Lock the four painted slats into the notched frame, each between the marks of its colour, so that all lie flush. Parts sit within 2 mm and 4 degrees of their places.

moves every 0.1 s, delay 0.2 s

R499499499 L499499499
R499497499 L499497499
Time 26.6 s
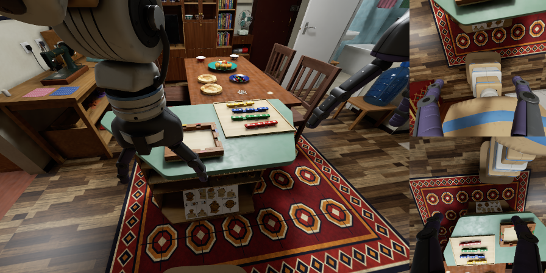C542 R563534300500600500400500495126t500426646i500574647e591471251 L480558287500600500600500505126t500575646i500426647e427481269 E498542

R499492498e499494501 L499492498e500496503
R499485498e500487501 L499486498e500491505
R499480498e499481501 L500480499e501485505
R499475499e496478500 L500476499e501482502
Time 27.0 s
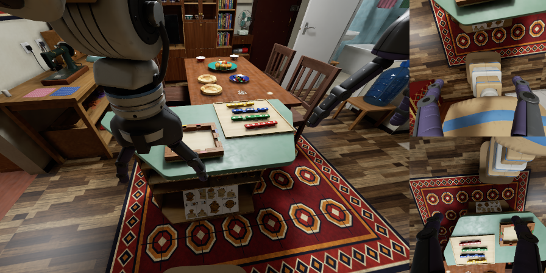C542 R563533300500600500400500495126t500426646i500574647e591471251 L480558287500600500600500505126t500575646i500426647e427481270 E498542

R499470499e492475499 L499470499e502479500
R499473499e495477500 L499473498e501480501
R499478499e498479501 L499478498e501482502
R500479499e499480501 L499480499e501482502
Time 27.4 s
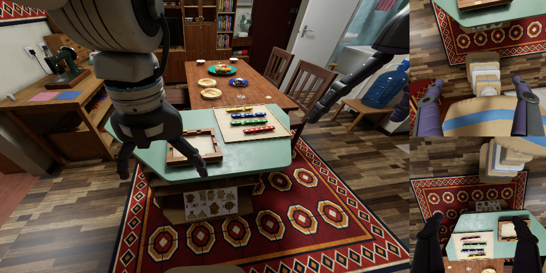C542 R563532301500600500400500495126t500426646i500574647e589471252 L480556288500600500600500505126t500575646i500426647e427482271 E498542

R500478499e499479501 L499478500e501481502
R499476498e498478501 L500476499e501481501
R499476498e498479501 L500477498e501481501
R499478499e499479502 L499479498e501482502
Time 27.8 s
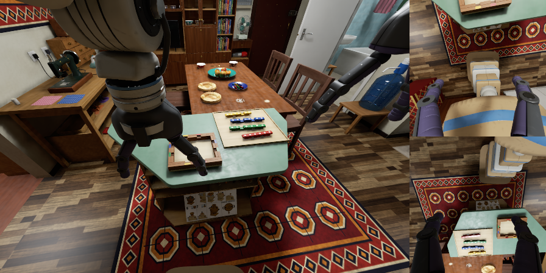C542 R563532302500600500400500495126t500426646i500574647e588470252 L480556289500600500600500505126t500575646i500426647e427483272 E498542

R499479499e499479502 L499479499e501482502
R499478499e499479502 L499478499e501482502
R499478499e499480502 L499479499e500482503
R499479499e499480502 L499479499e500483503
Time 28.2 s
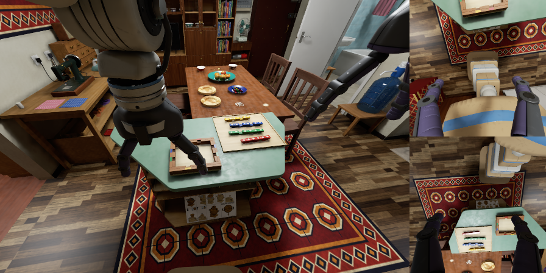C542 R563532302500600500400500495126t500426646i500574647e588471253 L480556290500600500600500505126t500575646i500426647e428484274 E498542

R499481499e501481503 L499481499e501484504
R499486498e505483504 L499486498e500487506
R499492498e504491503 L499493498e500495506
hold
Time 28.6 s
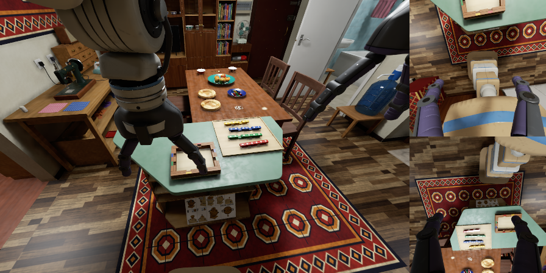C542 R563533303500600500400500495126t500426646i500574647e589471254 L480558290500600500600500505126t500575646i500426647e428486276 E498542

hold
hold
hold
L499498499 B500500501
R499499499 B502497507
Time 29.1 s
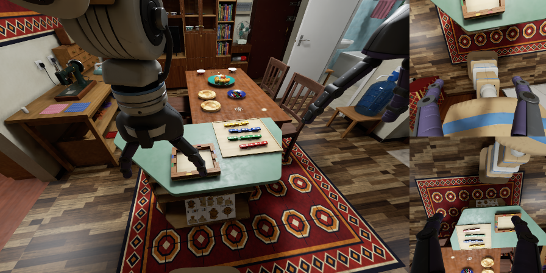C542 R563534303500600500400500495126t500426646i500574647e590471254 L480558290500600500600500505126t500575646i500426647e427487276 E498542

B505493517
B509489528
L501499500 B512485538
B514481548
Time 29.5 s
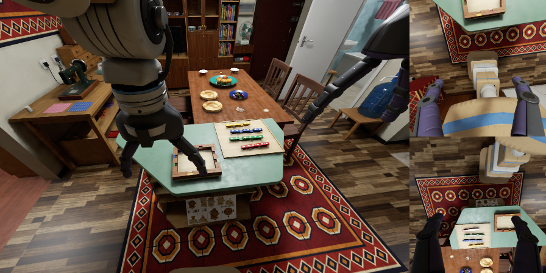C542 R563534303500600500400500495126t500426646i500574647e590471257 L480558290500600500600500505126t500575646i500426647e428487277 E498542

B517477557
B520475564
B523472570
B524471574
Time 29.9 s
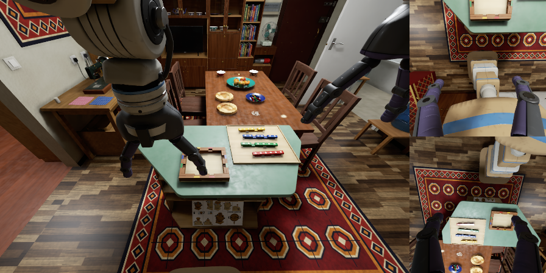C542 R563534303500600500400500495126t500426646i500574647e590471258 L480558290500600500600500505126t500575646i500426647e428487276 E498542

B525470579
B525469581
B526469581
B526469580
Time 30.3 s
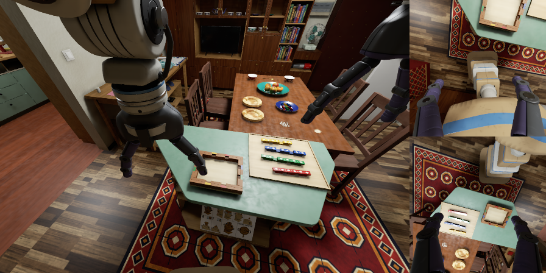C542 R563534303500600500400500495126t500426646i500574647e590471258 L480558290500600500600500505126t500575646i500426647e427487276 E498542

B524470577
B523471574
B521474566
B519477560
